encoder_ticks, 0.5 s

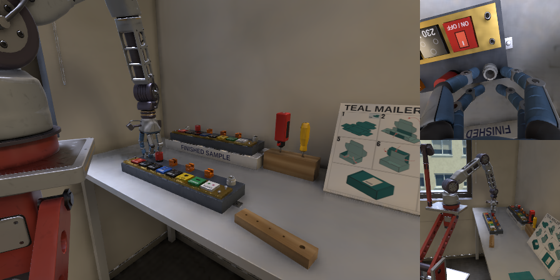R joints 36 51 111 1 19 -55, 639 -298 54, 0 0 -100, 95 32 0, 36, tips 18 -26 146, 18 26 147, -18 19 145, -18 -18 145. Torso joints 513. Camera -221 -188 324, 88 -39 -25, -41 -91 -1
2455,2627,3306,2058,2259,1420,36,18,-26,146,18,26,147,-18,19,145,-18,-18,145,513

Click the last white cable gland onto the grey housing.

2454,2600,3314,2057,2278,1421,25,18,-19,147,18,21,147,-18,20,147,-18,-20,147,513
